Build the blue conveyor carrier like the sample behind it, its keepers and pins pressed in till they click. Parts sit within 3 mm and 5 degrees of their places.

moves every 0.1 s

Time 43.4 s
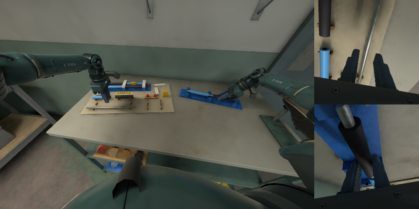C544 R599609381452584526467510406019e615549293 L431598363500600500500500400026e411524293 E488544

R501509499
R501507500
R500505500
R500502500
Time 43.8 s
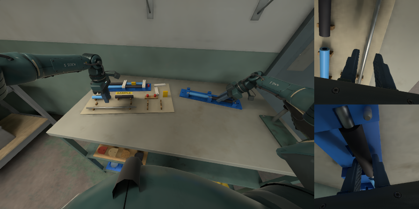C544 R599612381452584526467510406019e614550293 L431598363500600500500500400026e411524293 E488544

hold
hold
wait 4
L500506499500499500500
L501512499
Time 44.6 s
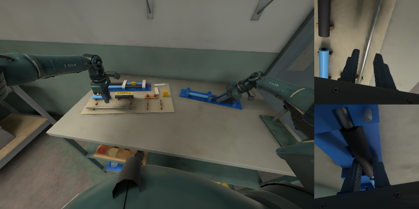C544 R599613381452584526467510406019e614550293 L431599363500600500501500400026e411525293 E488544

L501522498
L502528498
L502529498500499500500e499519502
L501525499
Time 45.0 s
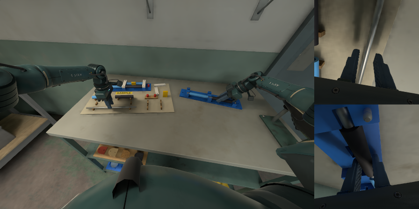C544 R599613381452584526467510406019e614550293 L432610362500600500502500400026e411530294 E488544

L500517499
L500509500
L500503500
hold
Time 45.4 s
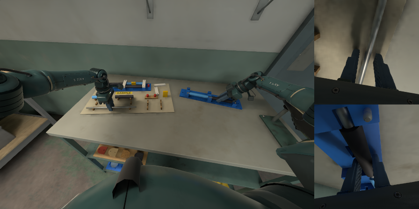C544 R599613381452584526467510406019e614550293 L432613362500600500502500400026e411534294 E488544

R499499499
L500500500500500500474
R500499500
L500500500
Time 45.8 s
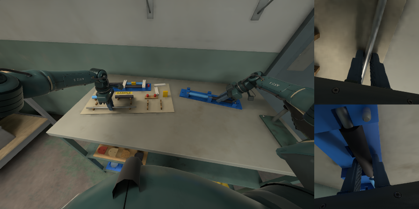C544 R599613380452584526467510406019e615550293 L432614362500600500502500400010e411534294 E488544

hold
hold
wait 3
R500499500500500501510 L500497500
R500498499500500501508 L500494500
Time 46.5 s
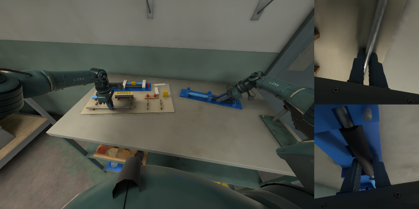C544 R599612381452584526467510406025e614550293 L432613362500600500502500400009e411534294 E488544

R500492499 L500487500
R500485500 L500482500500502500500
R500473500 L501478500500505500500
R500465499 L503479499500509500500
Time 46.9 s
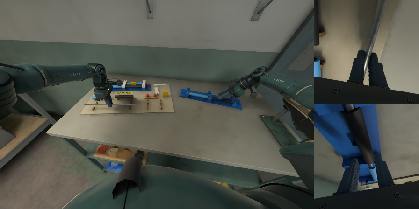C544 R599604380452584526467510406027e616548292 L432606362500600500498500400009e410530294 E488544

R500468500 L504479499500513500500
R500478500 L504481499500517500500
R500489500500500500500 L506483499500519500500
L507484499500520500500
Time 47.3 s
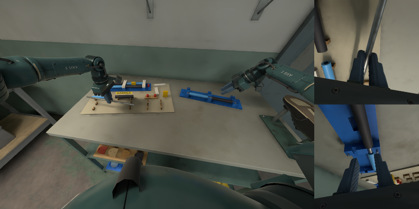C544 R599596380452584526467510406027e617545291 L435599362500600500473500404009e410526293 E488544

L509487498500520500500
L512490497500520500500
L515494496499520500500
L516495496500520500500
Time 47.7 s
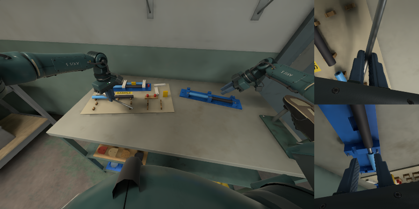C544 R599596380452584526467510406027e617545291 L440595360500600500446500416009e410524293 E488544

L517497496500520500500
L518497496500520500500
L518496496500520500500
L517496496500520500500
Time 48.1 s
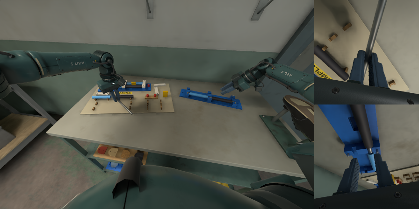C544 R599596380452584526467510406027e617545291 L447594359500600500424500435009e412523293 E488544

L517496496500520499500
L518497496499520499500
L518497495500520500500
L517497496500519500500
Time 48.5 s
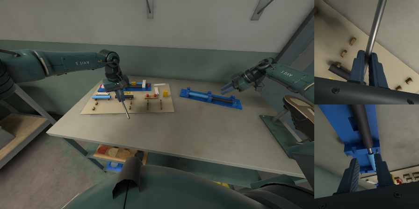C544 R599596380452584526467510406027e617545291 L454593357500600500409500459009e414523294 E488544

L517497496500520500500
L517497496500520500500
L517497495500520500500
L517496496500520500500
